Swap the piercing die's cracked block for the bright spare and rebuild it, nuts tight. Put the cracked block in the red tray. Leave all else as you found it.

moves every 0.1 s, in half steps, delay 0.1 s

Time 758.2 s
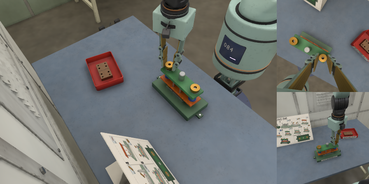C554 R522660399500600500415500553037e550462416

hold
hold
R500500500500490500500
R500500500500474500500
R500500500500454500500
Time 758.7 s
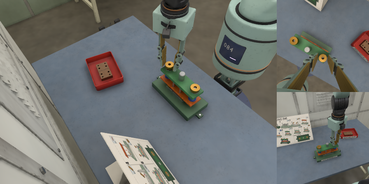C554 R522660399500600500413500549046e550462416

R500500500500434500500
R500500500500420500500
R500500500500416500500
R500500500500416500500
R500500500500416500500
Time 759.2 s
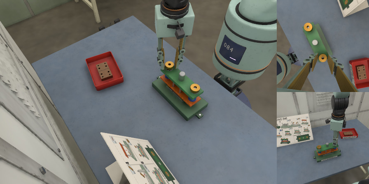C554 R522660399500600500401500487046e550462416

R500500500500416500500
R500500500500416500500
R500500500500416500500
R500500500500416502500
R500500500500418502500
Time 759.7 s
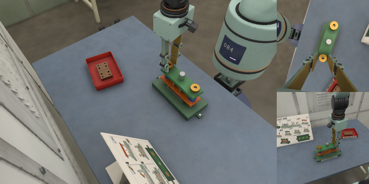C554 R522660399500600500444500417046e550462416

R500500500500418500500
R500500500500416500500
R500500500500416500500
R500500500502416500500
R500500500502416500500
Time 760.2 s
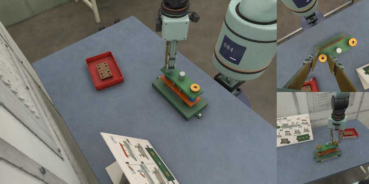C554 R522660399500600500516500401046e550462416

R500500500500416500500
R500500502500416500500
R500500500500416500500
R500500498500416500500
R500500500500416500500
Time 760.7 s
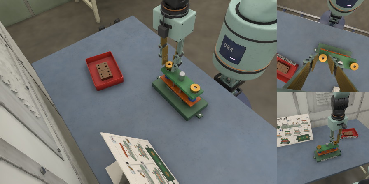C554 R522660399500600500580500440046e550462416

R500500502500418500500
R500500500500418500500
R500500500500416500500
R500500500500416500500
R500500500500416500500
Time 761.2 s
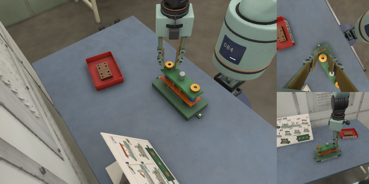C554 R522660399500600500600500504046e550462416

R500500500500416500500
R500500500500416500500
R500500500500416500500
R500500500500416500500
R500500500500416500500
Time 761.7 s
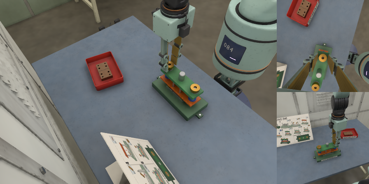C554 R522660399500600500563500577046e550462416

R500500500500418500500
R500500500500418500500
R500500500500418500500
R500500500500440500500
R500500500500472500500
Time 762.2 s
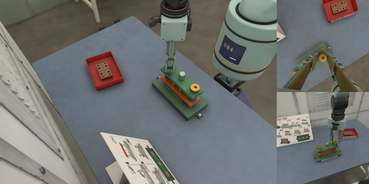C554 R522660399500600500499500600046e550462416

R500500500
hold
R500500500500502500478
hold
R500500500
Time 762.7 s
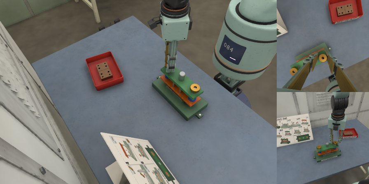C554 R522660399500600500496500600046e550462416

hold
hold
hold
hold
R500498500500512500500
R500498500500528500500
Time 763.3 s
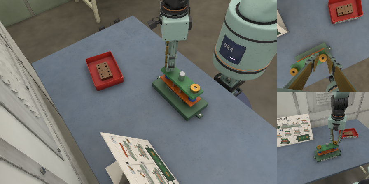C554 R522660399500600500499500600036e550462415

R500498500500550500500
R500498500500570500500
R500498500500582500500
R500498500500584500500
R500498500500584500500
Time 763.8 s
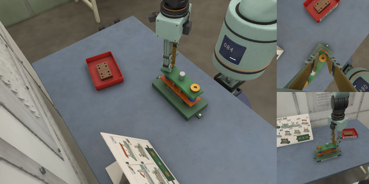C554 R522660399500600500557500582036e550462416

R500498500500584500500
R500498500500584500500
R500498500500584500500
R500500500500584500500
R500500500500584500500
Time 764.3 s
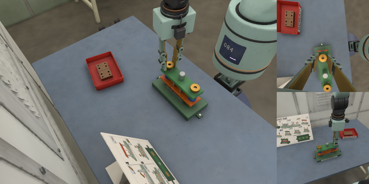C554 R522660399500600500598500520036e550462416

R500498500500584500500
R500500500500584500500
R500500500500584500500
R500500500500584500500
R500500500500584500500
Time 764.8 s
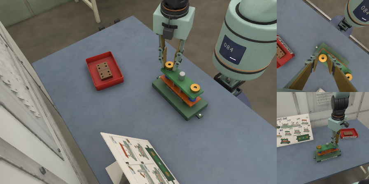C554 R522660399500600500588500453036e550462416

R500500500500584500500
R500500500500582500500
R500500500500584500500
R500500500500584500500
R500500500500584500500
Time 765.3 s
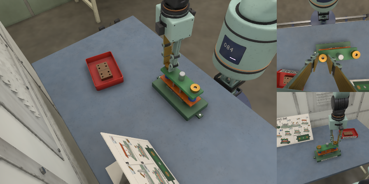C554 R522660399500600500532500405036e550462416

R500500500500584500500
R500500500500584500500
R500500500500584500500
R500500500500586500500
R500500500500584500500
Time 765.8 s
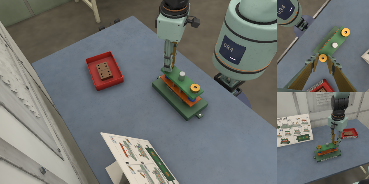C554 R522660399499600500451500413036e550462415

R500500500498584498500
R500500500498586498500
R500500500502586502500
R500500500504584502500
R500500500498582500500
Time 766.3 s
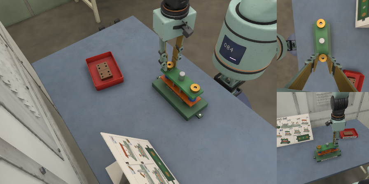C554 R522660399499600502407500464037e550462415

R500500498496584498500
R500500500500586500500
R500500500504584500500
R500500500498580500500
R500500500496554500500
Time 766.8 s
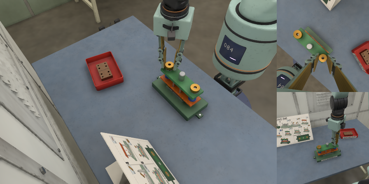C554 R522660399500600501407500538037e550462415

R500498500502522500500
hold
hold
R500500500494500503510
R500500500498502502509
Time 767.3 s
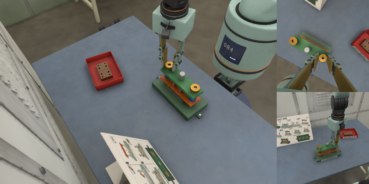C554 R522660399500600499415500553037e550462416

R500500500502500500500
hold
hold
R500500500500486500500
R500500500500468500500
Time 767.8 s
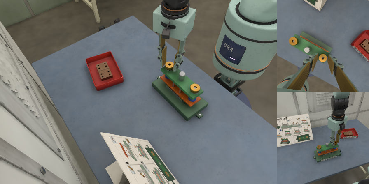C554 R522660399500600500413500550046e550462415

R500500500500444500500
R500500500500426500500
R500500500500418500500
R500500500500416500500
R500500500500416500500
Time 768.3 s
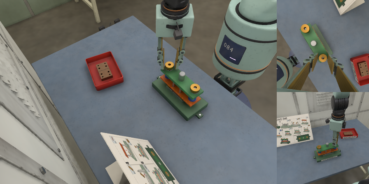C554 R522660399500600500400500497046e550462416

R500500500500416500500
R500500500500416500500
R500500500500416500500
R500500500500416500500
R500500500500416500500
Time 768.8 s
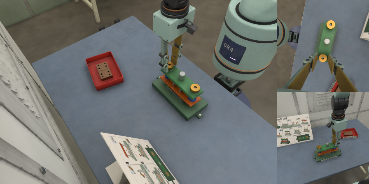C554 R522660399500600500430500428046e550462416

R500500500500416500500
R500500500500416500500
R500500500500416500500
R500500500500418502500
R500500500500418502500
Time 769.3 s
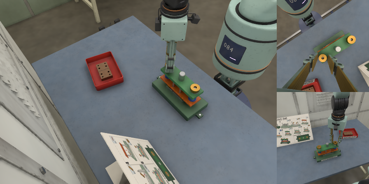C554 R522660399500600500507500400046e550462416

R500500500500416500500
R498500500502416500500
R500500500500416500500
R500500500500416500500
R500500502500414500500
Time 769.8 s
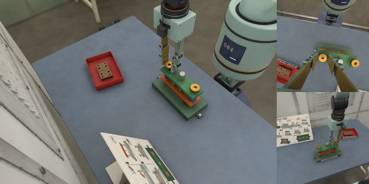C554 R522660399500600500568500427046e550462415

R500500500500416500500
R500500500500416500500
R500500500500416500500
R500500500500416500500
R500500500500416500500
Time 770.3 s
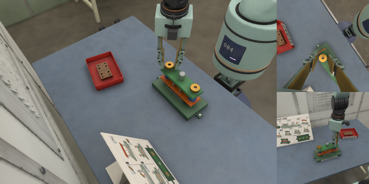C554 R522660399500600500600500495046e550462416

R500500500500416500500
R500500500500416500500
R500500500500416500500
R500500500500418502500
R500500500500418500500
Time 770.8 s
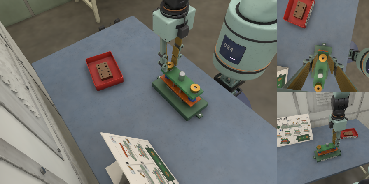C554 R522660399500600500571500571046e550462415

R500498500500416500500
R498500500500416500500
R500500500500416500500
R500500500500424500500
R500500500500454500500
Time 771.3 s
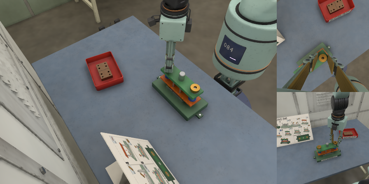C554 R522660399500600500504500600046e550462415

R500500500500484500500
hold
hold
R500500500500500500478
hold
hold
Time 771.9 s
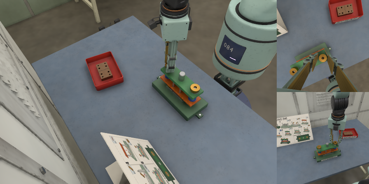C554 R522660399500600500496500600041e550462415

hold
R500500500500504500500
R500500500500520500500
R500500500500538500500
R500500500500558500500
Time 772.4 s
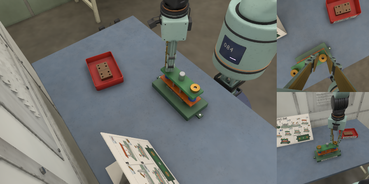C554 R522660399500600500505500600037e550462415

R500500500500574500500
R500500500500584500500
R500500500500584500500
R500500500500584500500
R500500500500584500500
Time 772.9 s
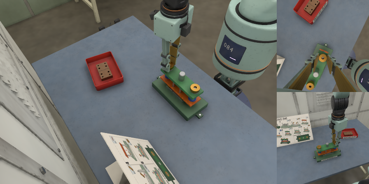C554 R522660399500600500567500574037e550462416

R500500500500584500500
R500500500500584500500
R500500500500584500500
R500500500500584500500
R500500500500584500500
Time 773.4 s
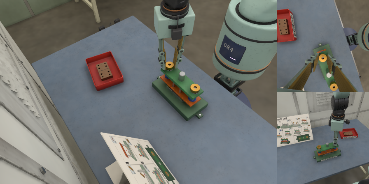C554 R522660399500600500600500507037e550462416

R500500500500584500500
R500500500500584500500
R500500500500584500500
R500500500500584500500
R500500500500584500500
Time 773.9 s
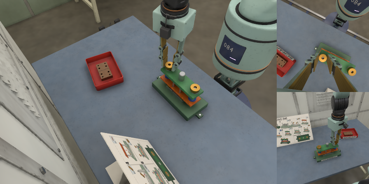C554 R522660399500600500577500436037e550462416

R500500500500584500500
R500500500500586500500
R500500500500586500500
R500500500500584500500
R500500500500584500500
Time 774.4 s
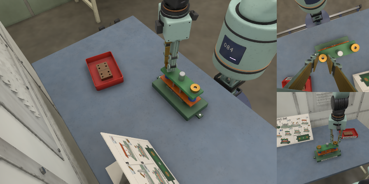C554 R522660399500600500503500400037e550462415

R500500500500584500500
R500500500500584500500
R500500500500584500500
R500500500500584500500
R500500500500584500500
